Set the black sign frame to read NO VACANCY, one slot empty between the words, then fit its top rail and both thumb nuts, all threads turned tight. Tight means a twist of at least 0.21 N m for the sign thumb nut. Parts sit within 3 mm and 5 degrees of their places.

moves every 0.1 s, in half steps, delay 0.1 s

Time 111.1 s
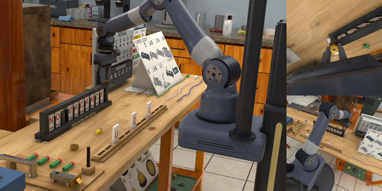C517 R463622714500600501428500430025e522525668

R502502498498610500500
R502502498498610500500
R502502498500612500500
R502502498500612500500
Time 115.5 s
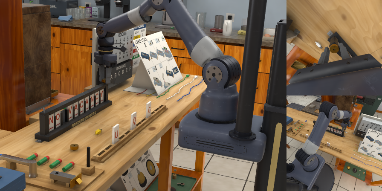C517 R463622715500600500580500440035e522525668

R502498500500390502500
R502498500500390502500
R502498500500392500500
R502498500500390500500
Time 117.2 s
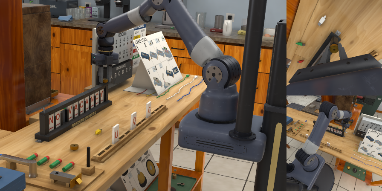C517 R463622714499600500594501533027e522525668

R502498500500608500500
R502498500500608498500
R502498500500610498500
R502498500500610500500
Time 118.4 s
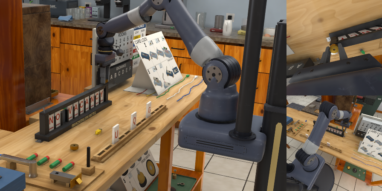C517 R463623715500600501444500417027e522525668

R502496500498608500500
R502496500500608500500
R502496498500608500500
R502496498500610500500
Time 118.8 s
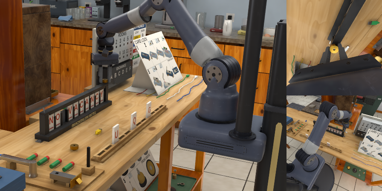C517 R463623715500600500401500485027e522525668

R502496498500612500500
R502496500500610500500
R502496500500608500500
R502496500500610500500
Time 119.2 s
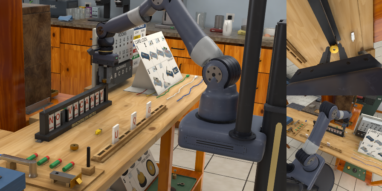C517 R463623715500600500423499564027e522525668

R502496498500610500500
R502496498500608500500
R502496498500608500500
R502496500500610500500
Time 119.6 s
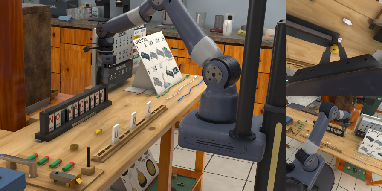C517 R463623714500600500496500600027e522525668

R502496500498602500500
R502496500500564500500
R502496500500522500500
hold
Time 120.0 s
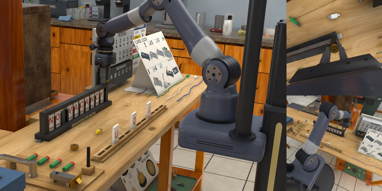C517 R463623714500600500543500590027e522525668

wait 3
R502494500
hold
hold
R502494500500500500510
R502494500500500500508
hold
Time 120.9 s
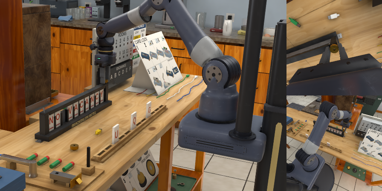C517 R463622715499600500543500590035e522525668

hold
R502500500500476500500
R502500500500430500500
R502500500500400500500
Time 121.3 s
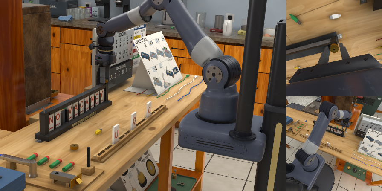C517 R463622715500600500520500598035e522525668

R502498498500392500500
R502498498500392500500
R502498500500390500500
R502498500498392500500
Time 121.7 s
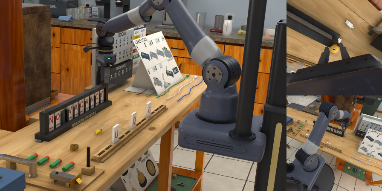C517 R463622714500600501441500581035e522525668

R502498500498390500500
R502500500500390502500
R502500500500392502500
R502498500500392500500
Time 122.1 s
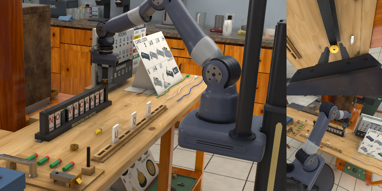C517 R463622714499600500401499511035e522525668

R502498500500390500500
R502498500500390500500
R502498500500390500500
R502498500500392500500
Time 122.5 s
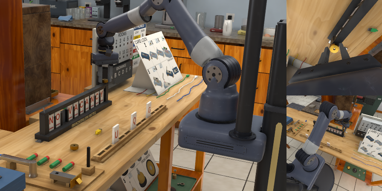C517 R463622715500600500425500434035e522525668

R502498498500390502500
R502498498500390502500
R502498500500390500500
R502500500500392500500
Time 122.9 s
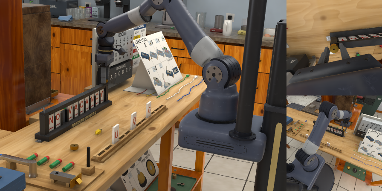C517 R463622714500600500499500400035e522525668

R502500500500392500500
R502498500500390500500
R502498500500390502500
R502498500500390502500
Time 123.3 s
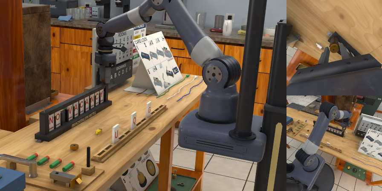C517 R463622714500600500573500432035e522525668

R502498500500390500500
R502498500500390500500
R502500500500390502500
R502498500500392502500
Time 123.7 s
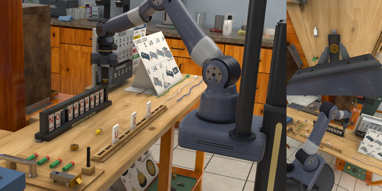C517 R463622715500600500600500509035e522525668

R502498500500392500500
R502498500500416500500
R502498498500460502500
R502498498500490502500
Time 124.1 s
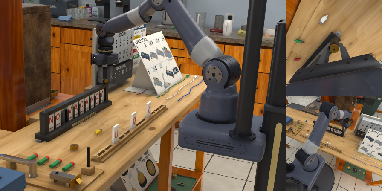C517 R463622714500600500578500563035e522525668

hold
R502500500500500500465
hold
R502498500
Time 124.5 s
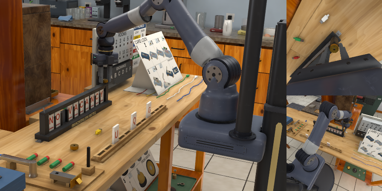C517 R463622714499600500577501563027e522525668

hold
hold
hold
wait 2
R502498500500546500500
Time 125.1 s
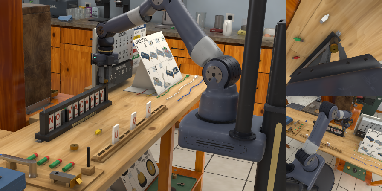C517 R463622714500600500577500563026e522525668

R502498500500594500500
R502498500500608500500
R502498500500608500500
R502498500500608498500
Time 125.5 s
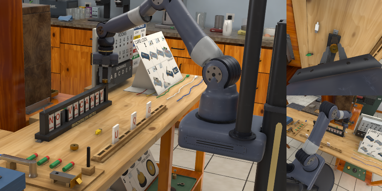C517 R463622714499600500600501493025e522525668

R502498500500610498500
R502498500500610498500
R502498500500610498500
R502498500500612498500
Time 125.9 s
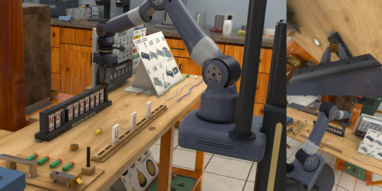C517 R463622714499600500562501421025e522525668

R504498499500612498500
R504496499498610500500
R504496499498608500500
R504496499498610500500
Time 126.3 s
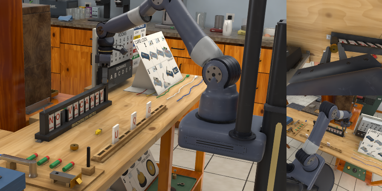C517 R463622714499600501483500401025e522525668

R504496499498610500500
R504496499498610500500
R504496499498610500500
R502496500498610500500
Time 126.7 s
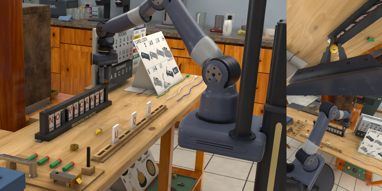C517 R463623715500600501415500447025e522525668

R502496500498610500500
R502496500498610500500
R502496500500610500500
R502496500500610500500
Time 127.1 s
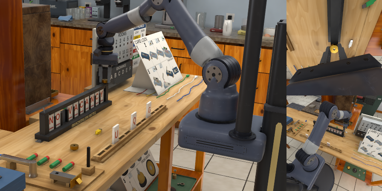C517 R463623715500600500404500527025e522525668

R502496500500610500500
R502496500500608500500
R502496500500610500500
R502496500500610500500
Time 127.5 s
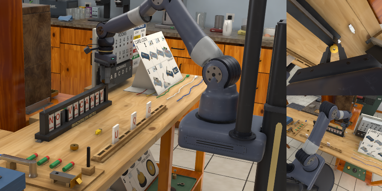C517 R463623715500600500456500590025e522525668

R502496500500610500500
R502496500500610500500
R502496500500602500500
R502496500500562500500
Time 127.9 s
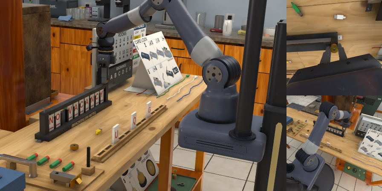C517 R463623714500600500535500594025e522525668

R502496500500520500500
hold
hold
R502496500500500500510
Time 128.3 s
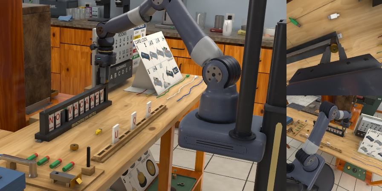C517 R463623714500600500543500590025e522525668

hold
hold
hold
R502500500500476500500
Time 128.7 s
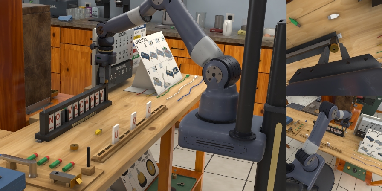C517 R463622715500600500543500590035e522525668

R502498500500430500500
R502498500500400500500
R502498498500394500500
R502498498498390500500
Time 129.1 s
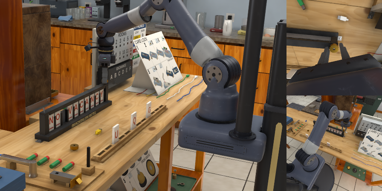C517 R463622714500600500480500598035e522525668

R502498500498390500500
R502500502500392502500
R502500500500390502500
R502498500500390500500
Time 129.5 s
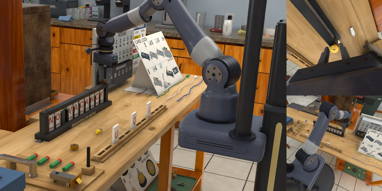C517 R463622715499600500414499550035e522525668

R502498500500390500500
R502498498500392500500
R502498498500392500500
R502498500500390502500
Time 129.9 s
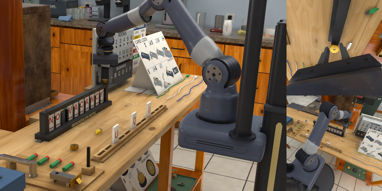C517 R463622714500600500405500470035e522525668

R502498500500390502500
R502498500500390500500
R502500500500390500500
R502500500500392500500
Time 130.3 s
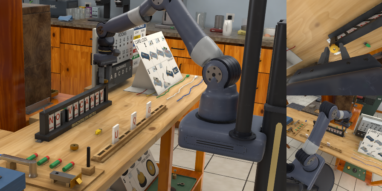C517 R463622714500600500459500409035e522525668

R502498500500392500500
R502498500500390500500
R502498500500390502500
R502498500500390502500
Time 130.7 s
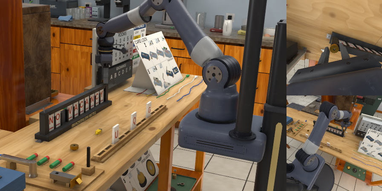C517 R463622715500600500540500408035e522525668

R502498500500390500500
R502498500500392500500
R502500500500392502500
R502498500500390502500
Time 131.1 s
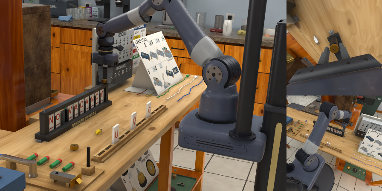C517 R463623715500600500595500468035e522525668

R502498500500390500500
R502498500500390500500
R502500498500390502500
R502498498500416502500
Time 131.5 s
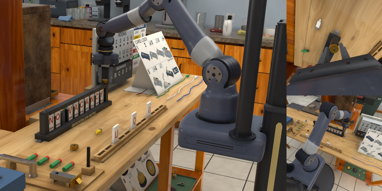C517 R463623714500600500587500549035e522525668

R502498500500462500500
hold
hold
R502498500500500500465
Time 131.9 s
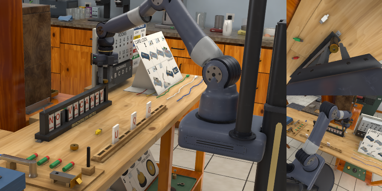C517 R463623715500600500578500563035e522525668

hold
hold
hold
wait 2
R502498500502546500500
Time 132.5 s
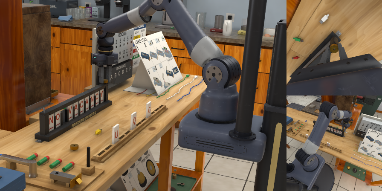C517 R463623714500600500577500563027e522525668

R502498500502592500500
R502498500500608500500
R502498500500610500500
R502498500500610500500
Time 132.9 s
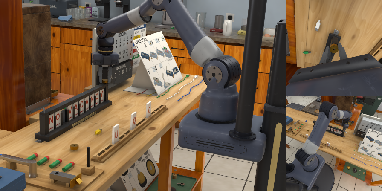C517 R463623714499600500600501503027e522525668

R502498500500610500500
R502498500500610498500
R502498500500610498500
R502498500500612498500
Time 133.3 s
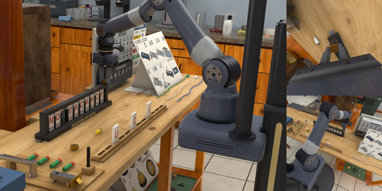C517 R463623714499600500570501428027e522525668

R502498500500610498500
R502498500500608498500
R502498500500610500500
R502498500500610500500
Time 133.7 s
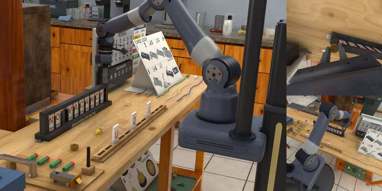C517 R463623714500600500493500400027e522525668

R502498500500608500500
R502498500500610500500
R502498500500612500500
R502498500500610500500
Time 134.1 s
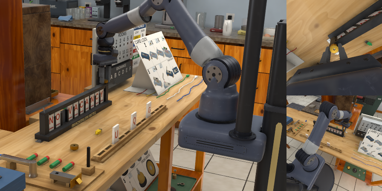C517 R463623714500600500421500439027e522525668

R502498500500608500500
R502498500500610500500
R502498500500610500500
R502498500500610500500
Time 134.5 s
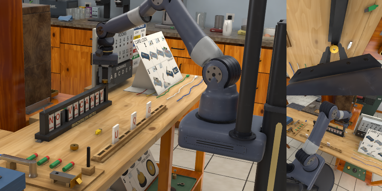C517 R463623714500600500402500518027e522525668

R502498500500608500500
R502498500500608500500
R502496500500610500500
R502496500500610500500
